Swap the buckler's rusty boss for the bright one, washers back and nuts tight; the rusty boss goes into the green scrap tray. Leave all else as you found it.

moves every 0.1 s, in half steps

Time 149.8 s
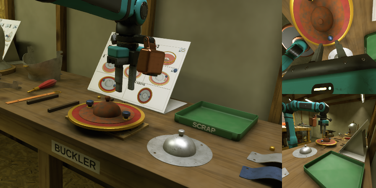C516 R492556442500600501578500562038

R516536486498644500497
R514544486498624500500
R510550488498590500500
R507544491500554500500
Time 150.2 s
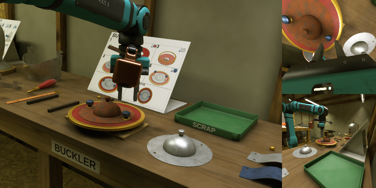C516 R495563440500600500600500503035

R503528495500526500500
hold
hold
hold
hold
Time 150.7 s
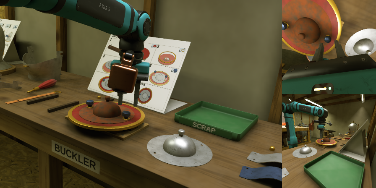C516 R495566440500600500600500495035

hold
hold
R497496496
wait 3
R498500498
R497516505
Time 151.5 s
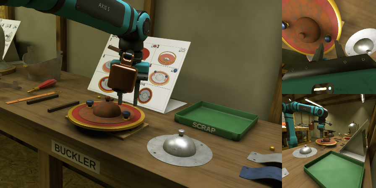C516 R495566439500600500600500495035

R495534509500498500500
R495550509
R497552505
R498538500
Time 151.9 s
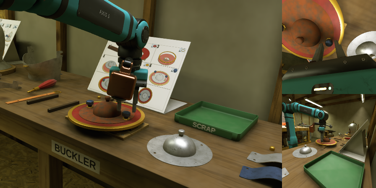C516 R494572441500600500600500496035

hold
hold
hold
hold
R500498498500500500465
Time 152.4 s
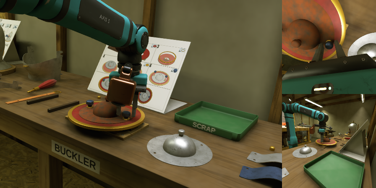C516 R494575441500600500600500496035

R500498498500490500500
R500498498500452500500
R500498498500408500500
R500498498502372500500
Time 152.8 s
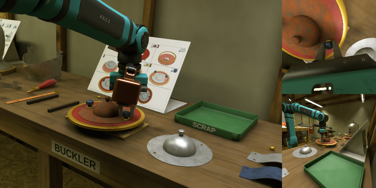C516 R494575441500600500600500508023

R500498498502354500500
R500498498502348500500
R500498498500348500500
R500498498500348500500
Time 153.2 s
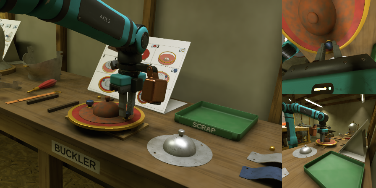C516 R494575441500600500557501582023

R500498498502348500500
R498498498502348500500
R498498498502348500500
R500498498502346500500
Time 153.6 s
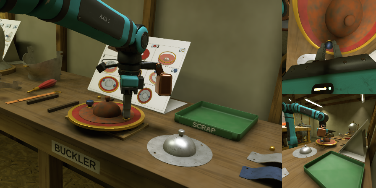C516 R494575441500600499478500597023

R500498498502346500500
R500498498500346500500
R500498498500348500500
R500498498500348500500
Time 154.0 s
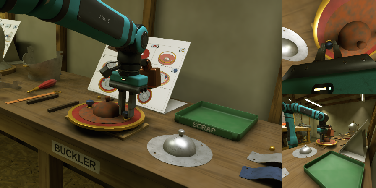C516 R494575441500600500412500548023

R500498498500348500500
R500498498500348500500
R500498498500348500500
R500498498500348500500
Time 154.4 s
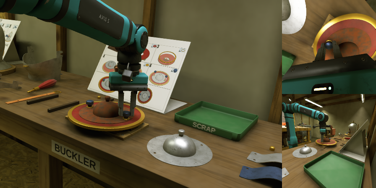C516 R494575441500600500402500478023

R500498498500348500500
R500498498500346500500
R500498498500346500500
R500498498500346500500
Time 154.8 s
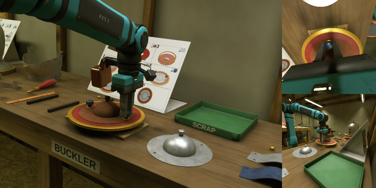C516 R494575441500600500461500408023

R500498498498348500500
R500498498498348500500
R500498498500356500500
R498498498500394500500
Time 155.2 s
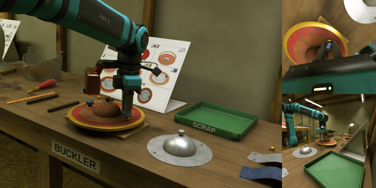C516 R494575441500600500541500409023

R500498498500438500500
hold
hold
hold
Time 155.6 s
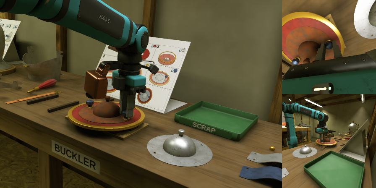C516 R494575441500600500564500423023

hold
R500500498500502500512
R498500498500510500500
R498498498500548500500
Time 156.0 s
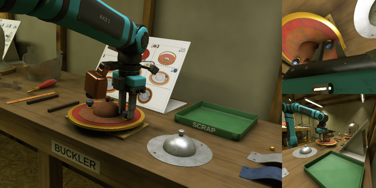C516 R494575441500600500562500421035

R498498498500592500500
R499496496500628500500
R500498498500644500500
R500498498500650500500
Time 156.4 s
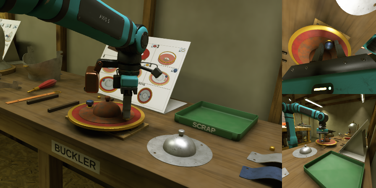C516 R494575441500600500501500400035

R500498498500650500500
R500498498500652500500
R500498498500652500500
R500498498502652500500
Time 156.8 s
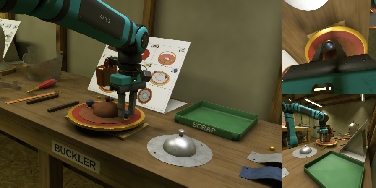C516 R494575441500600499427499432035

R498498498502652500500
R497498496502652500500
R497496496500652500500
R500496498500650500500
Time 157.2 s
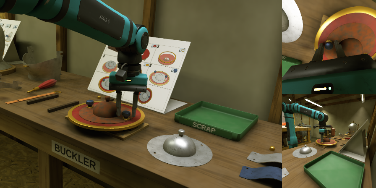C516 R494575441499600500400499509035

R500496498500650500500
R500498498500652498500
R500498498500652498500
R498498498500652500500
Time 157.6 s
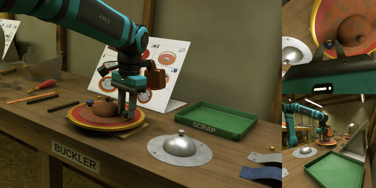C516 R494575441500600500439500579035

R498498498500652500500
R500498498500652500500
R500498498500652500500
R500498498500650500500
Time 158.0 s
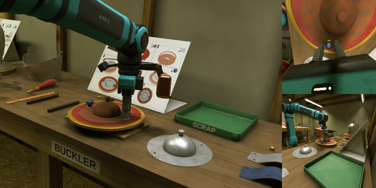C516 R494575441500600500518500598035

R500498498500650500500
R500498498498652500500
R500498498498652500500
R498498500500652500500
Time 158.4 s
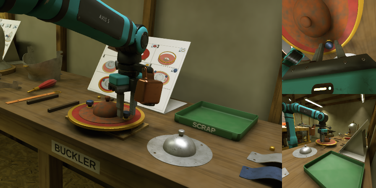C516 R494575441500600500585500553035

R498498498500644500500
R498498498500610500500
R500498498500568502465
hold
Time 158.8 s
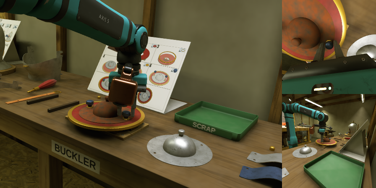C516 R494575441500600500600500499024

R500498498500502500500
R500498498500454500500
R500498498500408500500
R500498498500372500500
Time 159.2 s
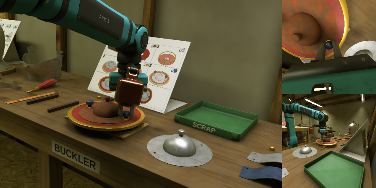C516 R494575441500600500599500516023

R500498498500354500500
R500498498500350500500
R500498498500348500500
R500498498500348500500
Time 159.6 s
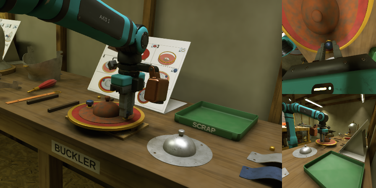C516 R494575441500600500549500587023

R500498498500348500500
R500498498500348500500
R500498498500346500500
R500498498500346500500
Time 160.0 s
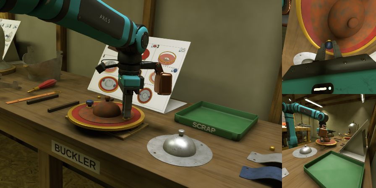C516 R494575441500600500468500595023

R500498498502346500500
R499498496502348500500
R499498496500348500500
R499498496500348500500
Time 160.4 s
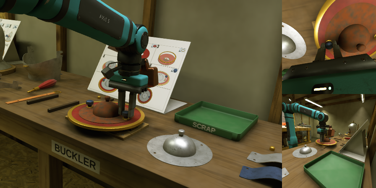C516 R494575441500600500408500539023

R500498498500348500500
R500498498500348500500
R500498498500348500500
R500498498500346500500
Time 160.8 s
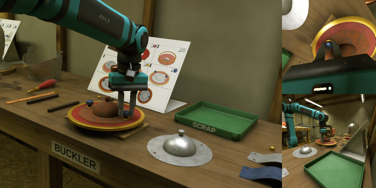C516 R494575441500600500409500458023

R500498498500346500500
R500498498500346500500
R500498498500348500500
R500498498500348500500
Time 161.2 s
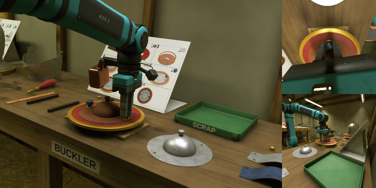C516 R494575441500600500461500408023

R500498498500348500500
R500498498500348500500
R500498498500354500500
R500498498500394500500
